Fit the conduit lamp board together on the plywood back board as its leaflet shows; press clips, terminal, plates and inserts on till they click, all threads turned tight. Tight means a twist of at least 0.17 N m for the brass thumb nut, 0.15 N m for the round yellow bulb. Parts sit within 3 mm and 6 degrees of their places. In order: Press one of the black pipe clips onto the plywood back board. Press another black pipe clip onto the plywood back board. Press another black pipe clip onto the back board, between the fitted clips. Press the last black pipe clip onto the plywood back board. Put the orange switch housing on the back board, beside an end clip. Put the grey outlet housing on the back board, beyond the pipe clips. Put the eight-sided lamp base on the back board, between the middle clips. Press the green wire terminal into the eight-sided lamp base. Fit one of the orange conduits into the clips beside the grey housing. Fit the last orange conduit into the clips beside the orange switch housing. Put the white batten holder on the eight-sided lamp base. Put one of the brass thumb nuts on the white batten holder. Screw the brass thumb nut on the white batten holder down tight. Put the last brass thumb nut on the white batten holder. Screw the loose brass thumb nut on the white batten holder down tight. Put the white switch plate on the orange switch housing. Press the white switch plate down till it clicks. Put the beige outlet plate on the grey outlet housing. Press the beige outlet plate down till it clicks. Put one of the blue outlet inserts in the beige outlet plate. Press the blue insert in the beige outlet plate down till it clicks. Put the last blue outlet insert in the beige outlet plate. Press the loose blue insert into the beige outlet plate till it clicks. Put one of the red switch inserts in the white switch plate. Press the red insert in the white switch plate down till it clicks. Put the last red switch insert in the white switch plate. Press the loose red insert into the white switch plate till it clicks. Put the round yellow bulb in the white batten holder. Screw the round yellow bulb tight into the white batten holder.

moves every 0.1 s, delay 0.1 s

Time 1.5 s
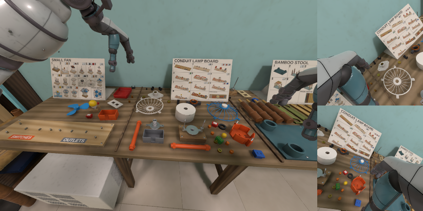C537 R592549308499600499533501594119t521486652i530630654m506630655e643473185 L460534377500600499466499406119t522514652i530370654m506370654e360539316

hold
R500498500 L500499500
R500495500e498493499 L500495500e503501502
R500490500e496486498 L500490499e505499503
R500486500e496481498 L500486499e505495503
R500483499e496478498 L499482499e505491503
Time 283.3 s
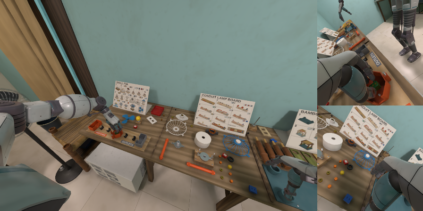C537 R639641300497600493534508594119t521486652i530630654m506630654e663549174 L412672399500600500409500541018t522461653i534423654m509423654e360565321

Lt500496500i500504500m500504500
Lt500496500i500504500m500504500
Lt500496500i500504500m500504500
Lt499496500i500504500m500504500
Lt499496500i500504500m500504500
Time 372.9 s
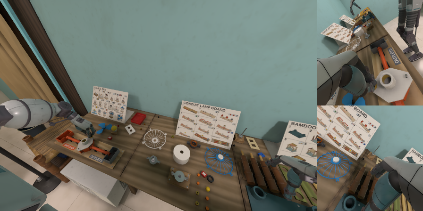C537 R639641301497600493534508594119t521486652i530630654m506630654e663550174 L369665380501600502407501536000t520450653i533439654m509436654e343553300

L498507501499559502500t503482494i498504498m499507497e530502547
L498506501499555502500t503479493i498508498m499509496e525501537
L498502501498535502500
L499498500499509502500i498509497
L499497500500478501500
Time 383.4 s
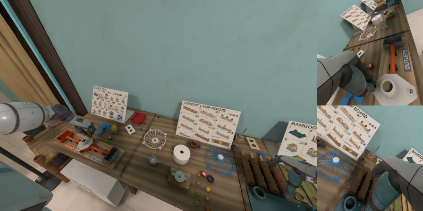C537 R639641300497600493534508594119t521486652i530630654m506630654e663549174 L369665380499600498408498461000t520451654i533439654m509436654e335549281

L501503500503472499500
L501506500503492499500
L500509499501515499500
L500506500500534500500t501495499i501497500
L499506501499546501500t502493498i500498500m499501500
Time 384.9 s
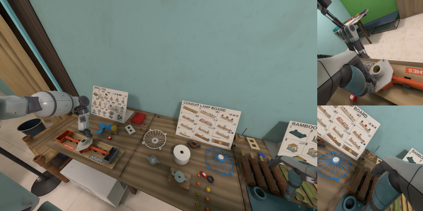C537 R639641300497600493534508594119t521486652i530630654m506630654e663549174 L369664380500600500456500590000t520450654i533439654m509436654e352553313

hold
Li500497500
Li500497500
hold
L499500500500499500500i501497500
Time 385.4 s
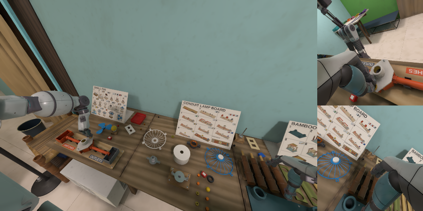C537 R639641300497600493534508594119t521486652i530630654m506630654e663549174 L369664380500600500456500590000t520450654i533439654m509436654e352553313

L500500499500480500500t501497499i501497500
L500500499500457500500t501498499i501497500m500500501
L499501499500445499500i501496500
L499500499501441499500i501496500
L498499499501441499500i501496500
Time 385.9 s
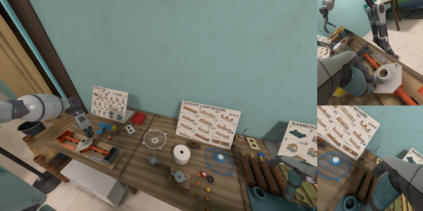C537 R639641300497600493534508594119t521486652i530630654m506630654e663549174 L369665380499600499411499546000t520451654i533439654m509436655e347553305

L499498499502442498500i501496500m500500499
L500498499502446498500i501496500
Re501501500 L500499499502451499500t501497499i501496500e481495450
L500501499502459499500t501496499i501496500m500501500
L501505500503476499500i501496500
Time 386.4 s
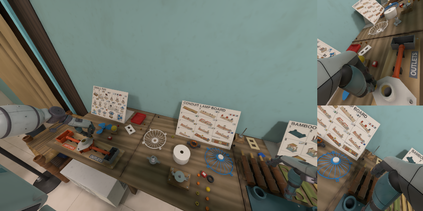C537 R639641300497600493534508594119t521486652i530630654m506630654e663550174 L369665380499600498413498451000t520451653i533439654m509436654e334550280

L500509499502498499500i501496500
L501507501501521499500t501497499i501496500
L500506501500538500500i501496500
L500506501500548501500t501493498i501497500
L500506501499555501500t502488497i500499499m499503499
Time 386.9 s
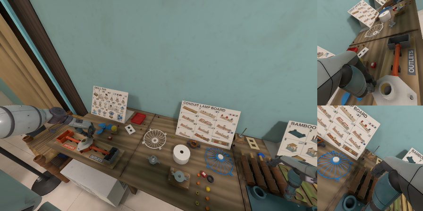C537 R639641300497600493534508594119t521486652i530630654m506630654e663550174 L369666380500600501401501484000t520451653i533441654m509437654e337551287

L500506501499558501500t502486497i500500499
L499506501499559502500t502490498i500498500m500502500e530505554
L499506501499559502500t502498500i501495501m500498501e530503549
L499506501499559502500i501495501e527503540
L499503501498544502500e519501526
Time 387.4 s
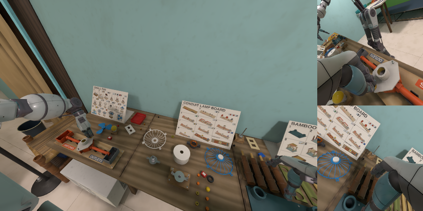C537 R639641300497600492534508594119t521486652i530630654m506630654e663550174 L369666380502600501441500581000t520451654i532440654m509437654e350553311

L499498501499520502500
L499496500499490501500
L500496500500462501500
L499499499500446500500
L499499498500441499500
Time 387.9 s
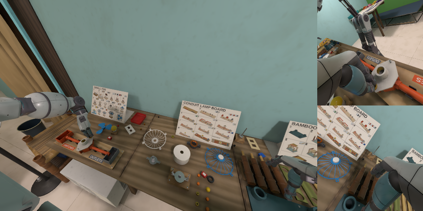C537 R639641300497600493534508594119t521486652i530630654m506630654e663549173 L369664380499600500426499568000t520451654i533439654m509436655e350553310

L499499499501441499500
L499499499502441499500
L500499499502445498500
L500498499502450498500e480495451
L500499499502457499500
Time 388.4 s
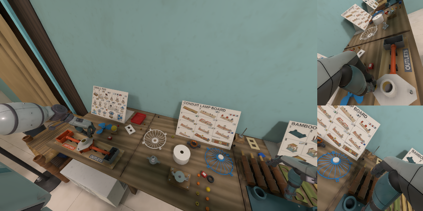C537 R639640300497600493534508594119t521486652i530630654m506630654e663549174 L369664380499600498409498459000t520451654i533439654m509436655e334549280

L500504499502474499500
L501507500502494499500
L501509500501517499500
L500506501500536500500
L500506501500547500500
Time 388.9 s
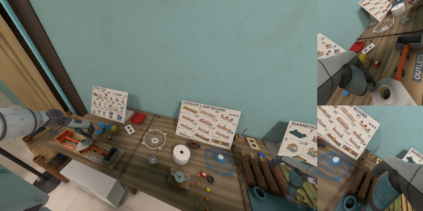C537 R639640300497600493534508594119t521486652i530630654m506630654e663549174 L369665380500600500407500463000t520451654i532440654m508437654e334550281

L500506501499553501500e522505552
L500506501499557501500e528504558
L499506501499559502500e531503557
L499506500499559502500e530504550
L499506501499559502500
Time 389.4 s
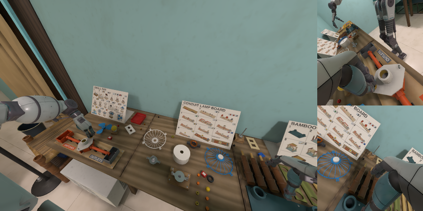C537 R639641301497600493534508594119t521486652i530630654m506630654e663550174 L369666380501600502422500562000t520451654i532440654m509437654e347552308

L499504501498548502500
L499499501498525502500e509504512
L499496500499496502500
L499496499500467501500
L499497499501449500500
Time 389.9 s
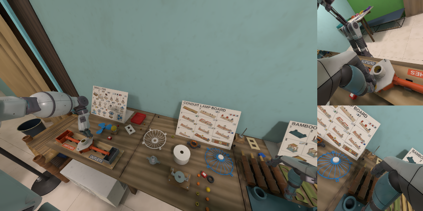C537 R639641300497600493534508594119t521486652i530630654m506630654e663549173 L369665380499600500437500577000t520451654i533440654m509436655e350553310

L499499499501442499500
L499499499501441499500
L499499499501441498500
L500499499502444498500
Re501501500 L500498499502449498500e480493450
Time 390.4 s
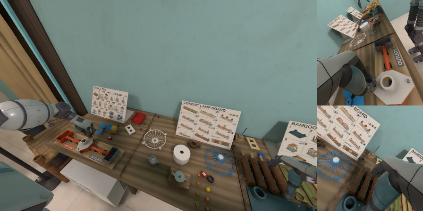C537 R639641300497600493534508594119t521486652i530630654m506630654e663549174 L369665380499600499400499490000t520451654i533440654m509436655e339551292

L500499499502454499500
L501503500502470499500
L501508499
L500508500501513499500
L499506500500533500500
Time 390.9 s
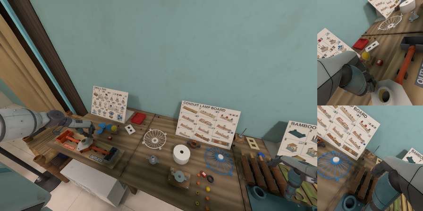C537 R639641301497600493534508594119t521486652i530630654m506630654e663550174 L369666380500600499419499442000t520451654i533440654m509437654e333549276

L499506501500545500500
L499506501500552501500
L500506501499557501500
L500506501498559501500e530507555
L500507501498559502500e531505551
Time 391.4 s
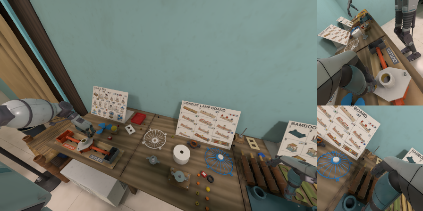C537 R639641300497600493534508594119t521486652i530630654m506630654e663550174 L369666380501600501404501530000t520451654i532440654m508437654e341552296

L499506501499559502500e528503543
L499505501499552502500e522501531
L499500501499530502500
L499496501499503501500
L499496500499472501500
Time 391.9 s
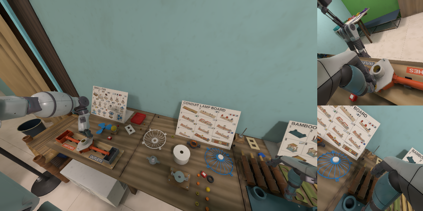C537 R639641300497600493534508594119t521486652i530630654m506630654e663549173 L369665380501600500455500589000t520451654i533440654m509436654e352553313

L499498499500451500500
L499499498500443500500
L499499499501441499500
L500498499502441498500
L499498499502443498500
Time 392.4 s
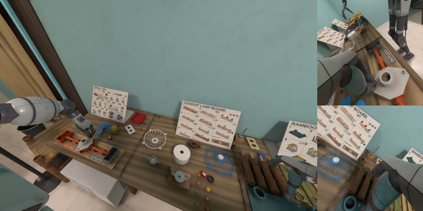C537 R639641300497600493534508594119t521486652i530630654m506630654e663549174 L369665380499600499400499505000t520451654i533440654m509436655e340551293

Re500501500 L500498499502448498500e479494449
L500499499502453499500
L501502499502467499500
L501508498502485499500
L501508500501508499500
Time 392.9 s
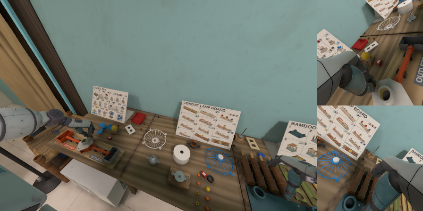C537 R639641301497600493534508594119t521486652i530630654m506630654e663550174 L369666380500600499421499439000t520451654i533440654m509436654e333549276

L500506501500530500500
L500506501500543500500
L500506501500551500500
L500506501499557501500
L500506501499559502500e529506556
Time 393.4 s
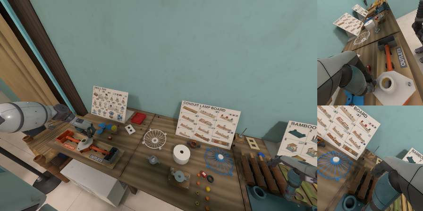C537 R639641301497600493534508594119t521486652i530630654m506630654e663550174 L369666380501600501401501515000t520451654i532440654m509437654e341552296

L500506501499559502500e530505552
L499506501499559502500e529504546
L499505501498555502500e525502535
L499501501498535502500e515500520
L499496500
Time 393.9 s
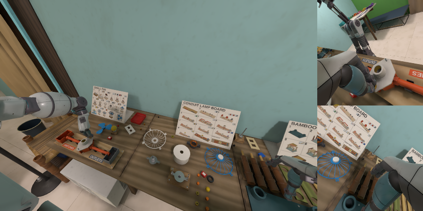C537 R639641300497600493534508594119t521486652i530630654m506630654e663550174 L369666380501600500454500589000t520451654i533440654m509437654e352553314

hold
L499498500500501501500
L500499500
L501499500500500500500
hold
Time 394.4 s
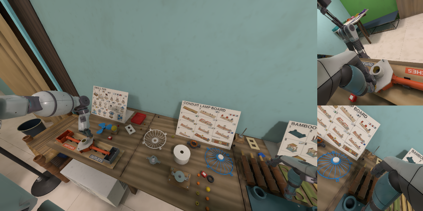C537 R639641301497600493534508594119t521486652i530630654m506630654e663550174 L369665380500600500456500590000t520451654i533440654m509436655e352552314

L500500500500497500500
L500501500500478500500
L500501499500455500500
L498500498500444499500
L498499499501442498500
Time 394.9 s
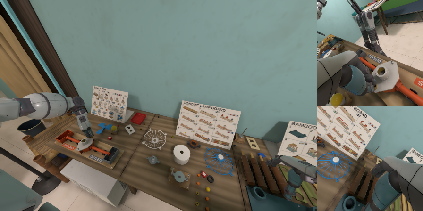C537 R639641300497600493534508594119t521486652i530630654m506630654e663550174 L369665380498600499422499562000t520451654i533440654m509436655e349553309

L499499499502441498500
L500499499502442499500
L500498499502446499500e478494447
L500498499502451498500
L500501499502461498500e487498462
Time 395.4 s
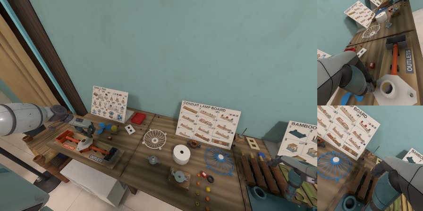C537 R639641300497600493534508594119t521486652i530630654m506630654e663549173 L369664379499600498411498455000t520451654i533440654m509436655e334549279

L500505500502480499500
L500509500502501499500t501498499i501496501
L500508500501524500500
L500506500500539500500t501497499
L500506501499549500500t502495499i501497500
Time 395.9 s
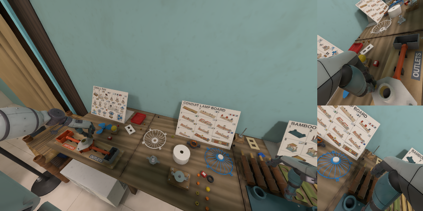C537 R639641300497600493534508594119t521486652i530630654m506630654e663549174 L369666380500600500408500460000t520452654i532440654m508437654e334550279

L499506501499555501500t502493498i501497500m501500500
L499506500499558501500t502495499i501496501e529504557
L500506500499559502500t502496499m500499501e531503555
L499506501499559502500i501495501
L499506501499559502500t501497499
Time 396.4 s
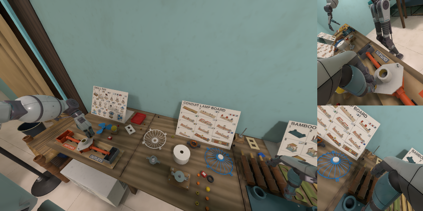C537 R639641301497600492534508594119t521486652i530630654m506630654e663550174 L369666381501600501426500568000t520452654i532441654m509437654e349552309

L499502501499542502500t502496499i501495501
L499497501t502495499i501496501
L499496500499486501500t502494498i501497500
L499497499500459501500t502496499i501496500
L498499498500446500500i501496500
